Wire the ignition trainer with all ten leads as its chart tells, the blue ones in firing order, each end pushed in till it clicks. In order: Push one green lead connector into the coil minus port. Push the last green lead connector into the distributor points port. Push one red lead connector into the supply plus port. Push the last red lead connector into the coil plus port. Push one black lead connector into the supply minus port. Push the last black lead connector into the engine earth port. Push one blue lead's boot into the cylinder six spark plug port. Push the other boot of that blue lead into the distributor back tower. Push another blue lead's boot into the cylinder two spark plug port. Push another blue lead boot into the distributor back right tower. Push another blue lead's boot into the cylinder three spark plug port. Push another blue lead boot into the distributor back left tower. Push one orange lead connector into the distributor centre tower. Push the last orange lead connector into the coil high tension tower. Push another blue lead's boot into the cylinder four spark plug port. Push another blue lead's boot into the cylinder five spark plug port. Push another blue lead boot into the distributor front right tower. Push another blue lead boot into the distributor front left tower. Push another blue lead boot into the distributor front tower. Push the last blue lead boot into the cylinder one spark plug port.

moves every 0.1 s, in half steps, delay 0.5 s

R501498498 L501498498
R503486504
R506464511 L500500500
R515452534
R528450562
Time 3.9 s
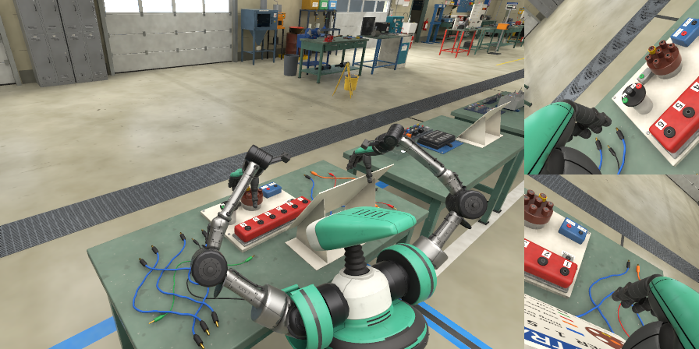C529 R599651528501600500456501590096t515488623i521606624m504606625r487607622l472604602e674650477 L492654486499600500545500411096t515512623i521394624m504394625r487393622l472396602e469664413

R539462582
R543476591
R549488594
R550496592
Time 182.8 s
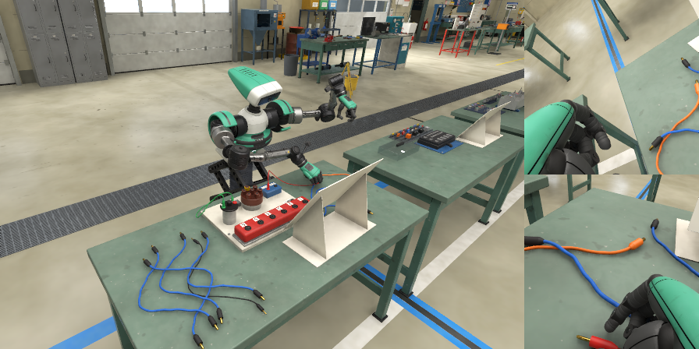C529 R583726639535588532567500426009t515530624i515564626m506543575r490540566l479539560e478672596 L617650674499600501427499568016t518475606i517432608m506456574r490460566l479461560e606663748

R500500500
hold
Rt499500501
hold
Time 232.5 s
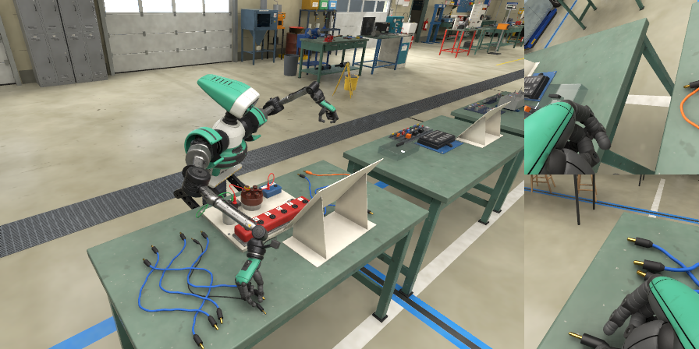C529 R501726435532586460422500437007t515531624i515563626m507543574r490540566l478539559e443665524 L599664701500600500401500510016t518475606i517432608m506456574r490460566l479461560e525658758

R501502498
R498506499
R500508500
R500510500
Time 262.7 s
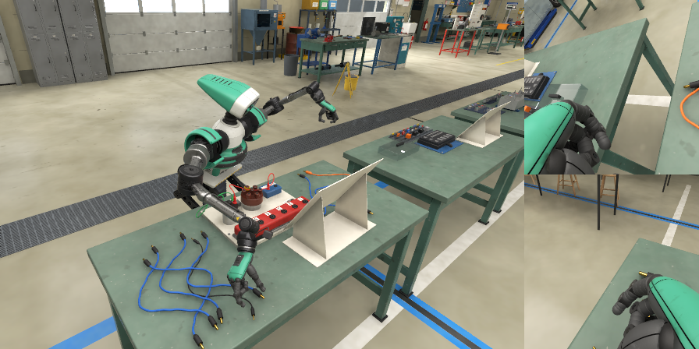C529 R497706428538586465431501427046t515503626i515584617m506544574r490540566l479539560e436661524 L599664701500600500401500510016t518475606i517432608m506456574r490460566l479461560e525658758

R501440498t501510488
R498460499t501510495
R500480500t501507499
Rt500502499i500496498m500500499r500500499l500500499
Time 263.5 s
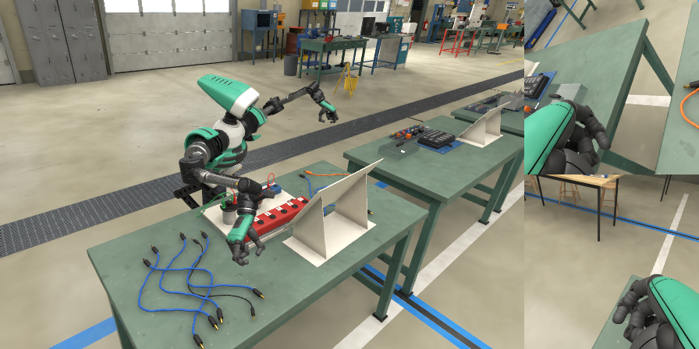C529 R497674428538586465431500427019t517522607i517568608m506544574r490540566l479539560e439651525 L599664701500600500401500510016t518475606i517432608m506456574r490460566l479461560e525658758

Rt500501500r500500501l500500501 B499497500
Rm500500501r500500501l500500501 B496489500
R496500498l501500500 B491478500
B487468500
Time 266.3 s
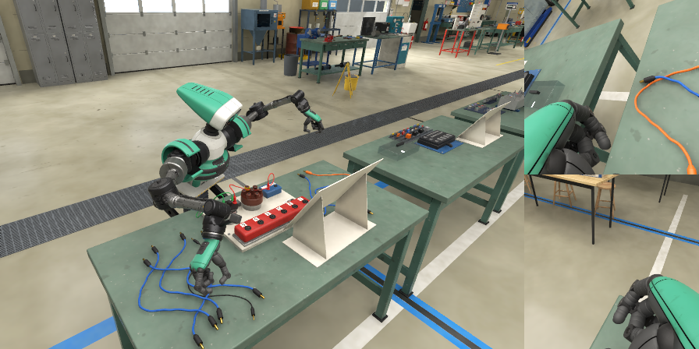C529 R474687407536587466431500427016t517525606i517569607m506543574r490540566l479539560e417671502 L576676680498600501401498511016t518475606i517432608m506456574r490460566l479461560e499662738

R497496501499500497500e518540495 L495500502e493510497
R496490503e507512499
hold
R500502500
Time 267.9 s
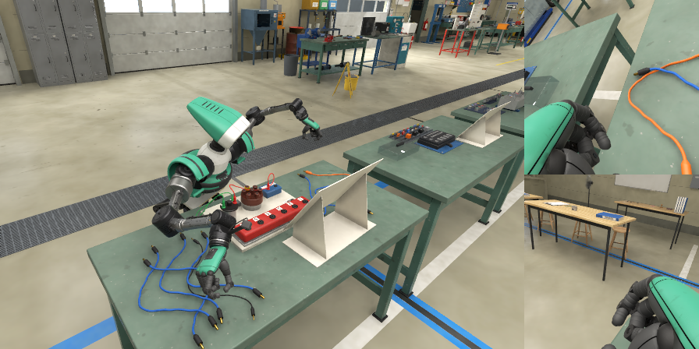C529 R479688407527581448448467421007t518531605i518563606m506544573r490540565l479539558e418694500 L575684681500600500401500510016t518475606i517432608m506456574r490460566l479461560e495669737

R551470504467480533500
R550474506467480533500e504494500
R549476508467480533500
R548476507469480534500
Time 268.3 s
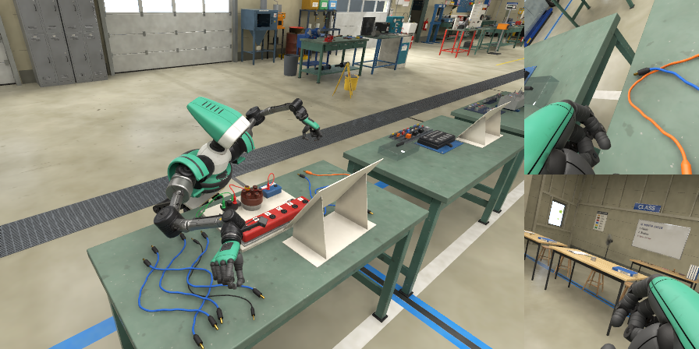C529 R489680407519571433472438426011t518529607i518565608m506544574r490540566l478539559e420695500 L575684681500600500401500510016t518475606i517432608m506456574r490460566l479461560e495669737

R547480509468480536500
R547482509468480536500
R546486511468480536500
R543488512468480536500
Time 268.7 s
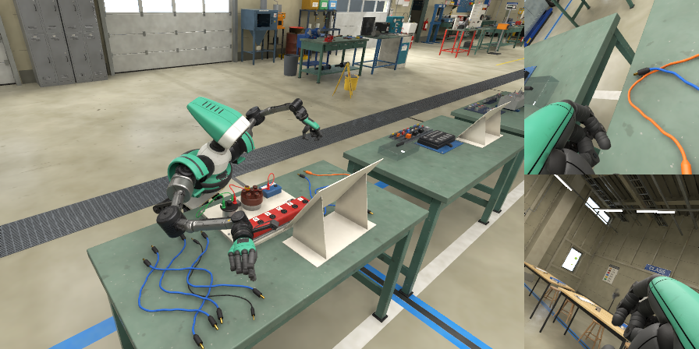C529 R500674407513558420500419442011t518529606i517566608m506544574r490540566l478539559e422694500 L575684681500600500401500510016t518475606i517432608m506456574r490460566l479461560e495669737

R541490512468480536500
R541492512468482536500
R540496514468482536500
R539500516468482536500
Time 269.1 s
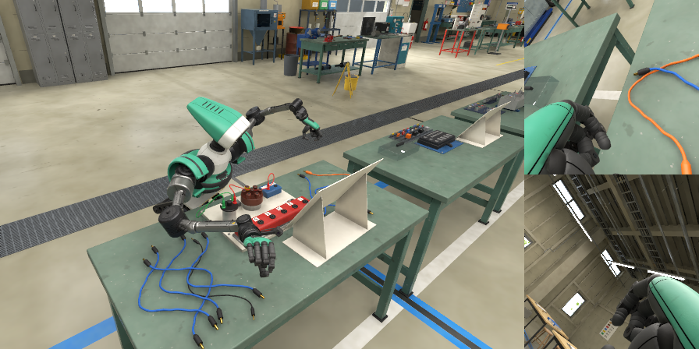C529 R511669409512542410531412464011t518529606i517566608m506544574r490540566l478539559e424694500 L575684681500600500401500510016t518475606i517432608m506456574r490460566l479461560e495669737

R537502515470482536500
R536504517469482538500e500488500
R535506519467482537500
R532508517468482536500
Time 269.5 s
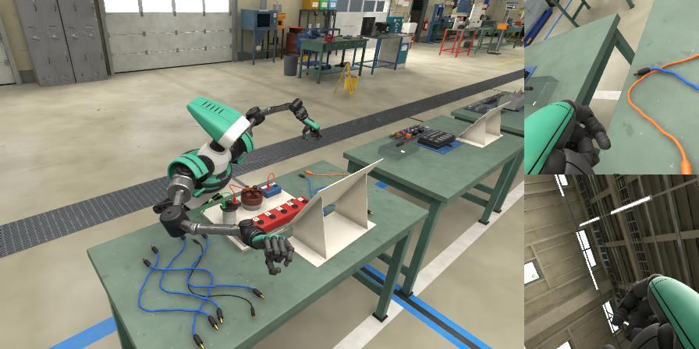C529 R520667411516524404558419490011t518529606i517566608m506544574r490540566l478539559e425694500 L575684681500600500401500510016t518475606i517432608m506456574r490460566l479461560e495669737

R532512517470482536500
R529512518469482538500
R528512520469482538500
R526512519469482538500
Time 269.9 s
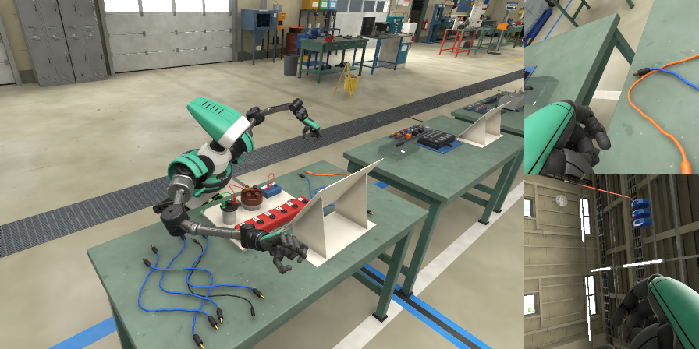C529 R528667415524506403578440516011t518529606i517566608m506544574r490540566l478539559e426692500 L575684681500600500401500510016t518475606i517432608m506456574r490460566l479461560e495669737

R524514520470482536500
R524516520470482536500
R522518519469482538500
R517514515474486532500
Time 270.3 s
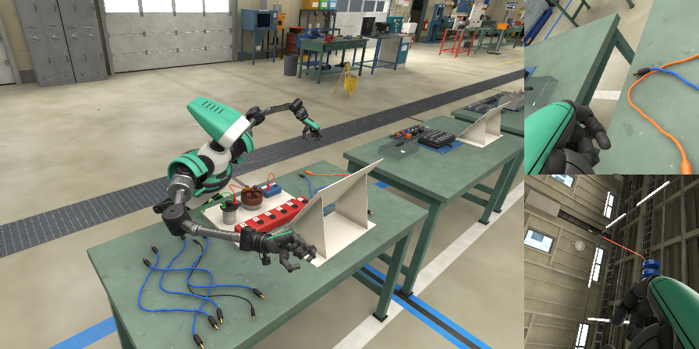C529 R536669419537493407588470537011t518529606i517566608m506544574r490540566l478539559e427692500 L575684681500600500401500510016t518475606i517432608m506456574r490460566l479461560e495669737

R507506508488492516500
hold
hold
hold
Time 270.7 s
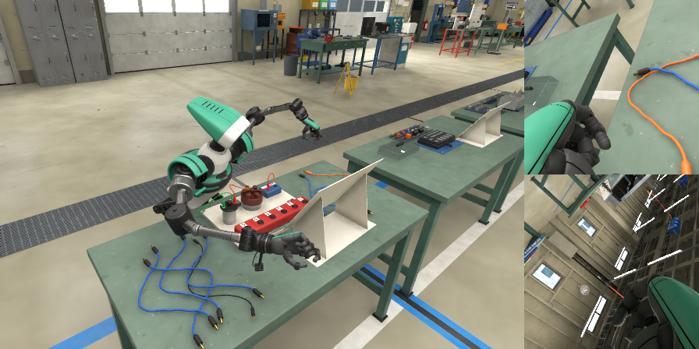C529 R541673423552485416585506552011t518529606i517566608m506544574r490540566l478539559e430691501 L575684681500600500401500510016t518475606i517432608m506456574r490460566l479461560e495669737

hold
hold
hold
R498500499
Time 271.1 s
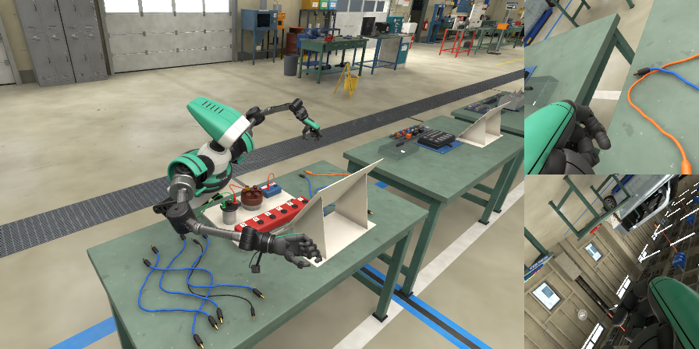C529 R543673424556485419583515554011t518529606i517566608m506544574r490540566l478539559e431691501 L575684681500600500401500510016t518475606i517432608m506456574r490460566l479461560e495669737

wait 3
R506508510488492516500
R514516518474486532500
R516520518469482538500
R514522518470482539500
R512522517470482539500
R509522518470482539500
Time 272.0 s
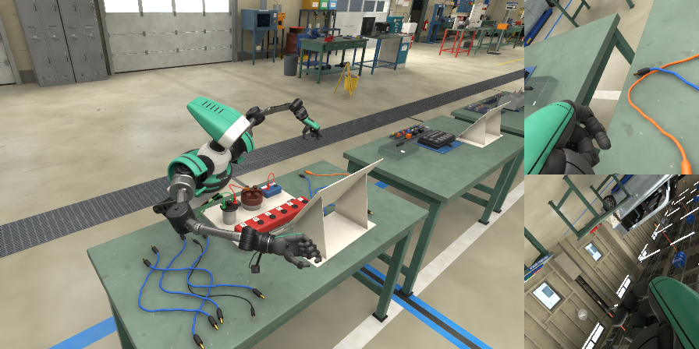C529 R543674425559485420581520556011t518529606i517566608m506544574r490540566l478539559e432690501 L575684681500600500401500510016t518475606i517432608m506456574r490460566l479461560e495669737

R509522518472482540500
R506522516473482543500
R503522517473482543500
R501524516474482541500
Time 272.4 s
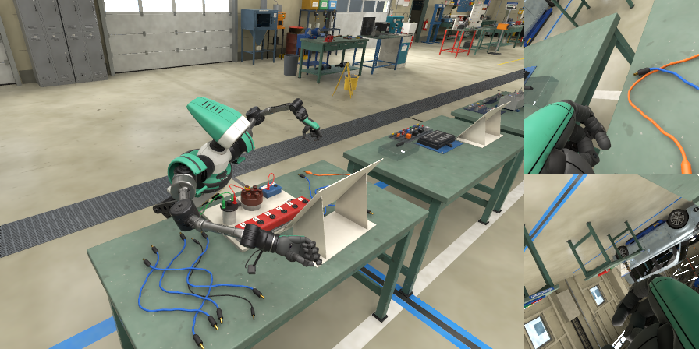C529 R547679429573487432562554557011t518529606i517566608m506544574r490540566l478539559e436686501 L575684681500600500401500510016t518475606i517432608m506456574r490460566l479461560e495669737

R498524514474482541500
R496524514476484542500
R494524513475484544500
R490524511475484544500
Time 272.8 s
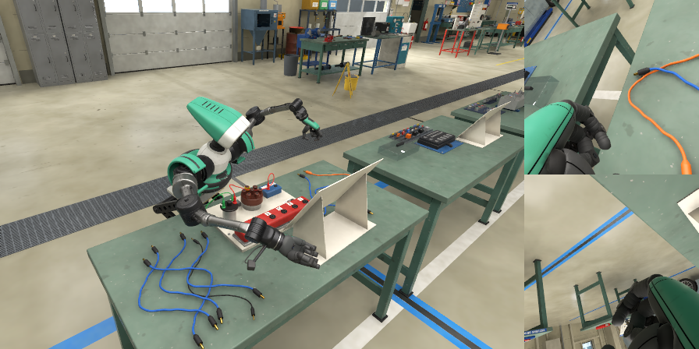C529 R549685433584499445534580549011t518529606i517566608m506544574r490540566l478539559e442681503 L575684681500600500401500510016t518475606i517432608m506456574r490460566l479461560e495669737

R484524510477484544500
R481524509479484545500
R477524507479486545500
R475524506480486546500
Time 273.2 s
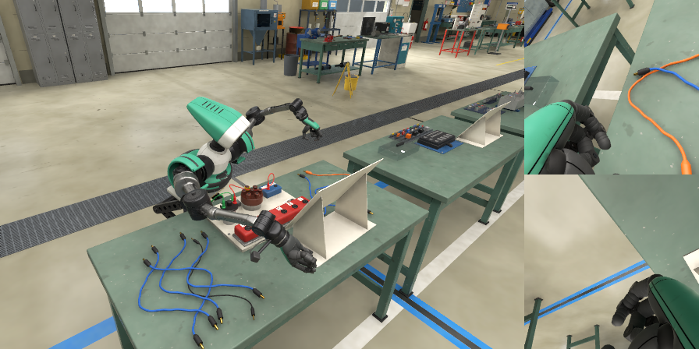C529 R548691437588516455500594535011t518529606i517566608m506544574r490540566l478539559e448677506 L575684681500600500401500510016t518475606i517432608m506456574r490460566l479461560e495669737

R470524503480486546500
R463524503482488547500
R458524500482490547500
R455526497482490547500
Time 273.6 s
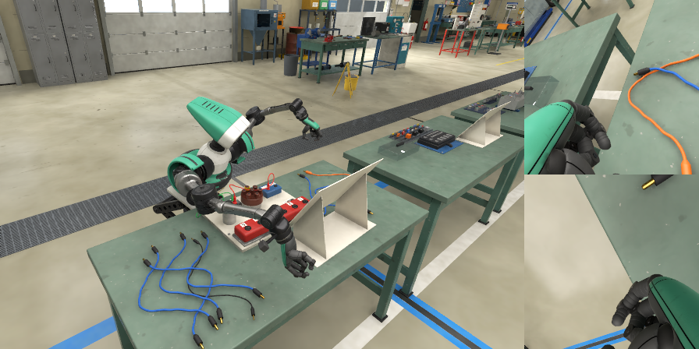C529 R544697439584538462466592517011t518529606i517566608m506544574r490540566l478539559e454673510 L575684681500600500401500510016t518475606i517432608m506456574r490460566l479461560e495669737

R452528495484492548500
R447528495486494549500
R443528495487494547500
R440530492487496547500
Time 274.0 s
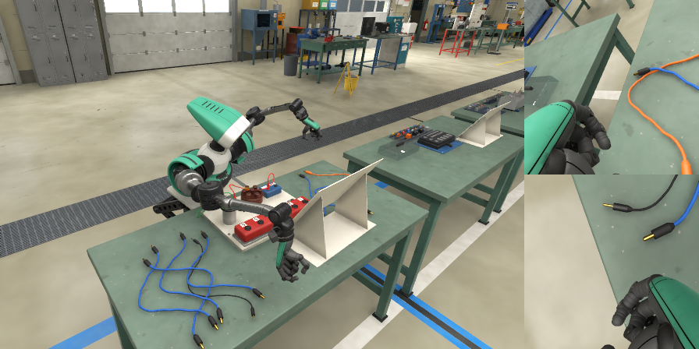C529 R536703440571560463435576500011t518529606i517566608m506544574r490540566l478539559e458672513 L575684681500600500401500510016t518475606i517432608m506456574r490460566l479461560e495669737

R437530488489498548500
R437532488489500548500
R435536487489502546500
R433538486491502542500
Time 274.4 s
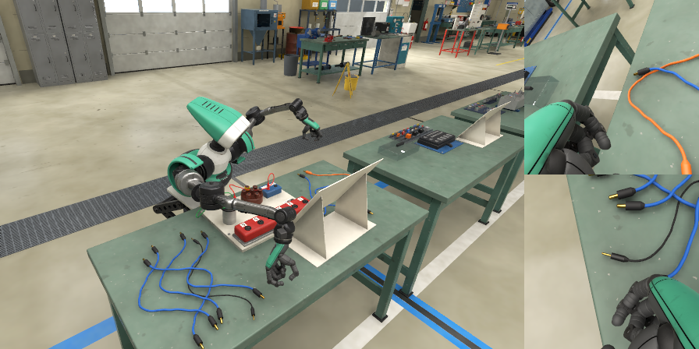C529 R524710438549577459413549489011t518529606i517566608m506544574r490540566l478539559e457673512 L576684681500600500401500510016t518475606i517432608m506456574r490460566l479461560e495669737

R438542486494502531500
R446544488497502516500
R462538491
R480528495
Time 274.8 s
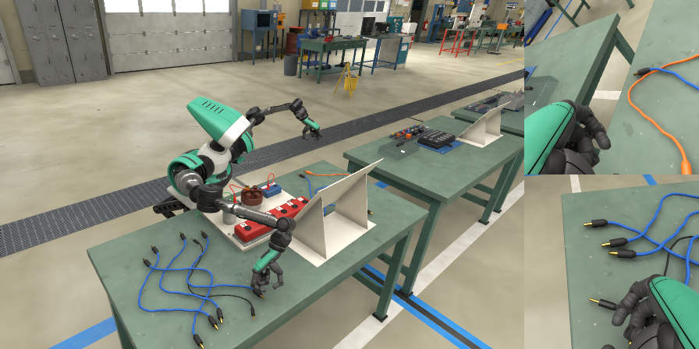C529 R510717435520585452402515485011t518529606i517566608m506544574r490540566l478539559e456675510 L576684681500600500401500510016t518475606i517432608m506456574r490460566l479461560e495669737

R494516499
hold
hold
hold
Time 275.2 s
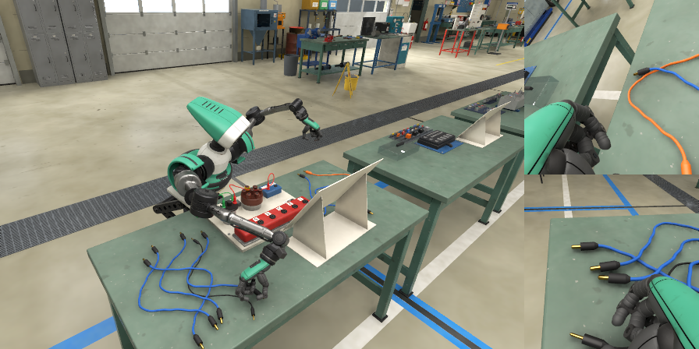C529 R498726433507586449401500486011t518529606i517566608m506544574r490540566l478539559e449678507 L575684681500600500401500510016t518475606i517432608m506456574r490460566l479461560e495669737

R501500498
R503502495
R503504493500498500500
R503504493
R505506494
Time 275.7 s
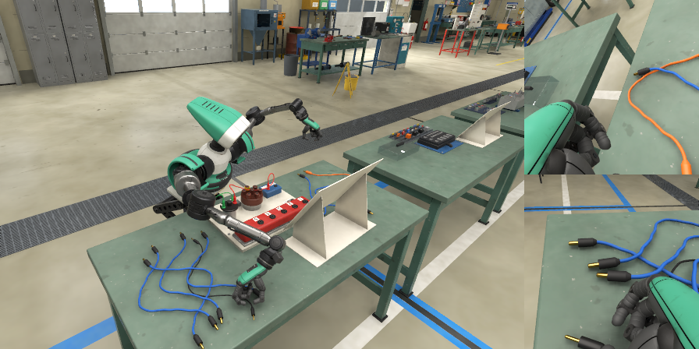C529 R497728432507586449401500486011t518529606i517566608m506544574r490540566l478539559e449679506 L575684681500600500401500510016t518475606i517432608m506456574r490460566l479461560e495669737

R505506494
R503506493
R503506493498498499500
R505506494
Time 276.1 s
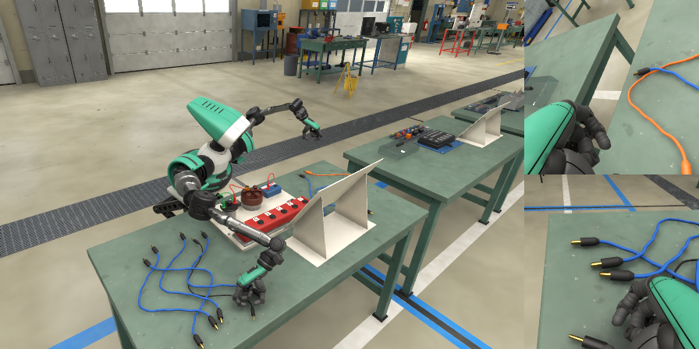C529 R498729431508586449401500485011t518529606i517566608m506544574r490540566l478539559e450680507 L575684681500600500401500510016t518475606i517432608m506456574r490460566l479461560e495669737

R503508493500498500500
R503508495
R501508498
R500510500
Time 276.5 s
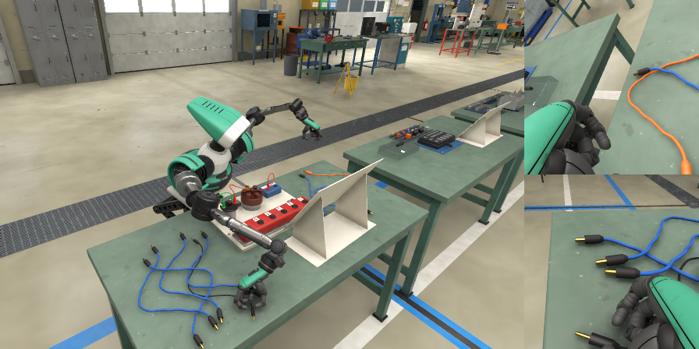C529 R499730430508586449401500484011t518529606i517566608m506544574r490540566l478539559e452681508 L576684681500600500401500510016t518475606i517432608m506456574r490460566l479461560e495669737

R500510500
R500498500
hold
Rl501500501
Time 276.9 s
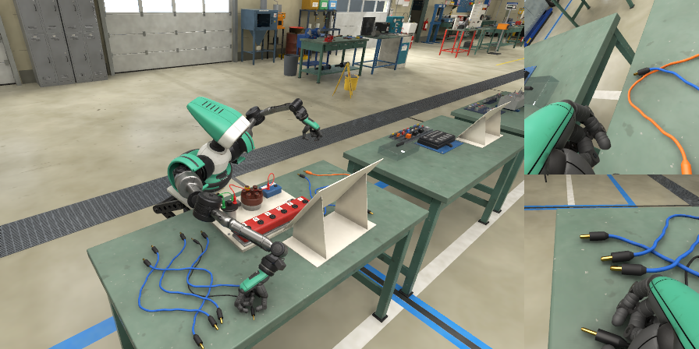C529 R499732429508586449401500484011t518529606i517566608m506544574r490540566l478539559e454682508 L576684681500600500401500510016t518475606i517432608m506456574r490460566l479461560e495669737

R498500499
hold
hold
hold
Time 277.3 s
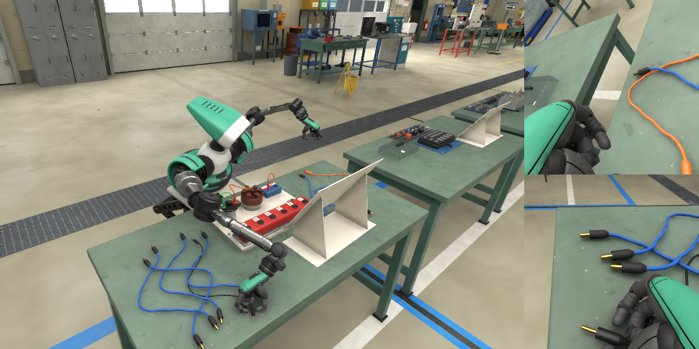C529 R499733429508586449401500484011t518529606i517566608m506544574r490540566l478539559e454683509 L575684681500600500401500510016t518475606i517432608m506456574r490460566l479461560e495669737

R500504500
R500506500
R499510502500498500500l499500500
R499514502
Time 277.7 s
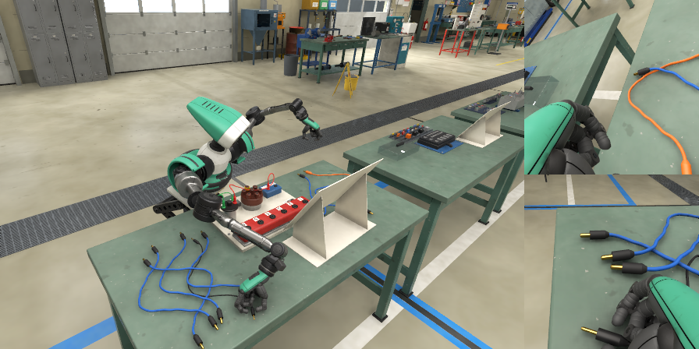C529 R499733428508586449401500484011t518529606i517566608m506544574r490540566l479539560e454683508 L575684681500600500401500510016t518475606i517432608m506456574r490460566l479461560e495669737

R501500498500500500500
hold
Rt499500500i500500501
hold
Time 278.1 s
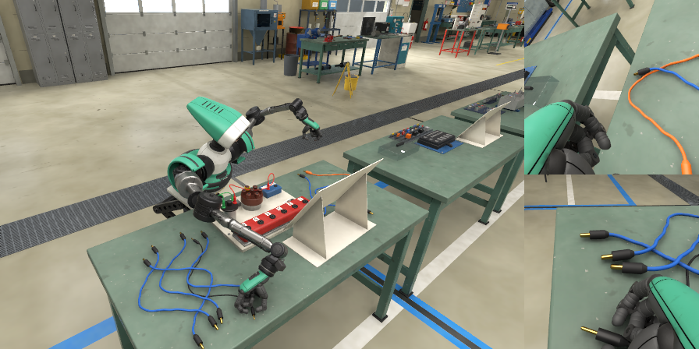C529 R499733429509586449401500483011t518529606i518565607m506544574r490540566l479539560e454683508 L575684681500600500401500510016t518475606i517432608m506456574r490460566l479461560e495669737

hold
Rl501500500
hold
hold
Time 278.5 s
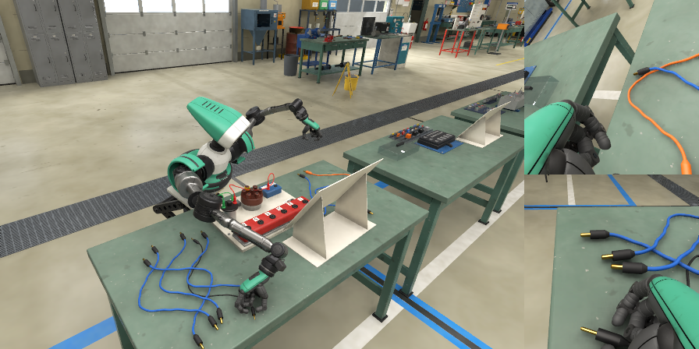C529 R499733429508586449401500483011t518529606i517566608m506544574r490540566l478539560e454683508 L576684681500600500401500510016t518475606i517432608m506456574r490460566l479461560e495669737

R500502500
R500504500t500504500i500496500
Rt500505500i500495500
R500504500
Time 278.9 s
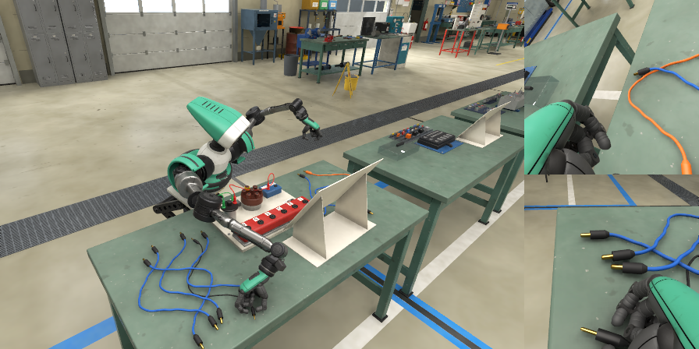C529 R499733428508586449401500483011t517529606i518565608m506544574r490540566l479539560e454683508 L575684681500600500401500510016t518475606i517432608m506456574r490460566l479461560e495669737

Ri501495500
Ri501495500
Rt500502500i501495500
Rt499498500i500495500
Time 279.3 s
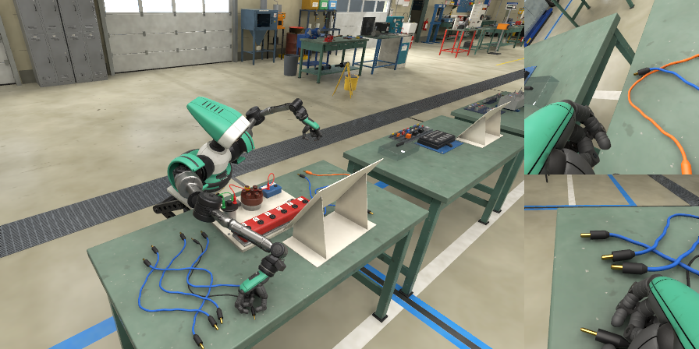C529 R499733428508586449401500483007t518531606i518563608m506544574r490540566l479539560e454683508 L575684681500600500401500510016t518475606i517432608m506456574r490460566l479461560e495669737

Rt500501499i500498499r500500499
Rt500504498i500496497m500500497r500500498l500500498
Rt501507497i501494496r500500497l500500497
Ri501494497m500500497r500500497
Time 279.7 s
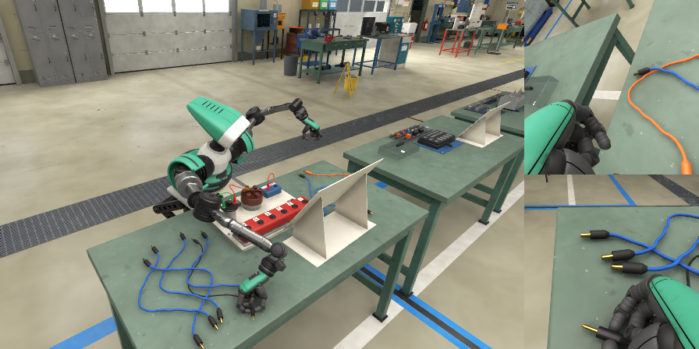C529 R499733429508586449401500483002t518534606i519557608m506544574r490540566l479539560e454683508 L575684681500600500401500510016t518475606i517432608m506456574r490460566l479461560e495669737

Rt500506498m500500497r500500497l501500497
Rm500500497r500500497
Rm500500497r500500497l501501498
Rm500500497r500500497l500500498
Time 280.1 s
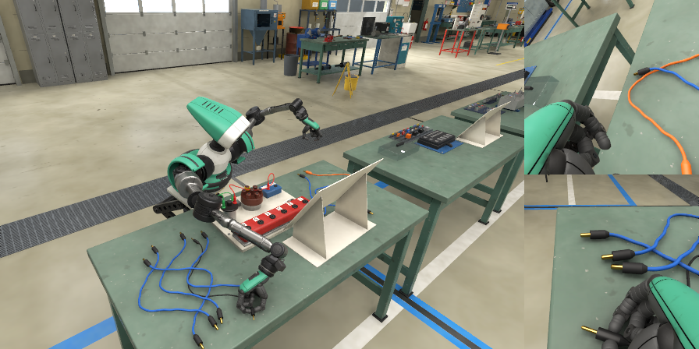C529 R499733429508586449401500483001t518534606i519556607m506544572r490540564l479539558e454683508 L575684681500600500401500510016t518475606i517432608m506456574r490460566l479461560e495669737

R501496498498500499500t500508496i501492496m500500497l500500498
R501474494496496498500t501511495i502490495m500500497r500501497l500500498
R498444490492490498500t501509496i502491495m500500497l500501498
R491414491488484497500t501505498i501494497
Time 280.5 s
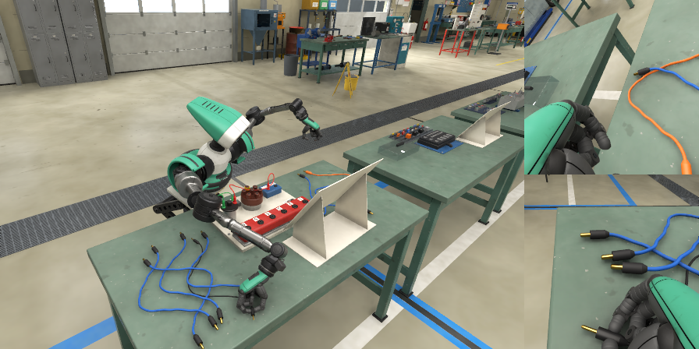C529 R499733429508586449401500483000t518534606i519556607m507544569r490540561l480540555e454683508 L575684681500600500401500510016t518475606i517432608m506456574r490460566l479461560e495669737

R486398496485478495500i501495497m500501498r499501499l500501499
R483396503481474493500r499501499l500501499
R479402512479470492500t500506498i501494497
R475406521480468491500t500507497i501492496r500501499l500501499
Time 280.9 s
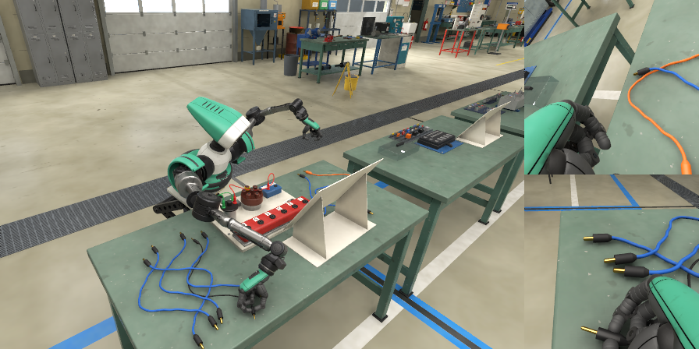C529 R499727427511584447402500480000t518535606i519556608m507544565r491540558l479540553e451680507 L576684681500600500401500510016t518475606i517432608m506456574r490460566l479461560e495669737

R472410527479468488500t501509496r500502499
R470414530479466488500t502510495i502490494
R469418532480466486500t502511495
R469420534481464484500i502489494
